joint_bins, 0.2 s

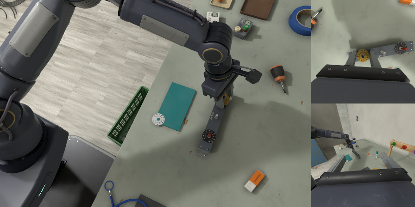R joints -9 -3 -5 135 92 46 43, 383 -38 337, 48 86 -15, 88 -48 3, 110. L joints -114 -51 -128 73 -52 53 155, 527 531 49, 32 -7 -95, -21 -98 0, 39. Torso joints 495. Camera 516 232 677, -25 29 -93, 88 46 -9

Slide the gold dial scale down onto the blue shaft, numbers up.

128 128 128 128 128 128 128 255 128 128 128 128 128 128 128 125 128
